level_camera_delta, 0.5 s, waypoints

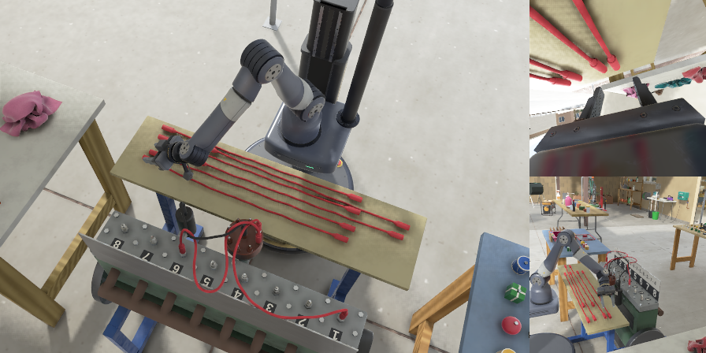R -315 1350 856, -69 62 37, -47 0 -88, 55. Base. Camera 1419, 4 87 50, 100 -4 0

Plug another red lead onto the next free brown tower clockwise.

R489524502499497498475 B500500500
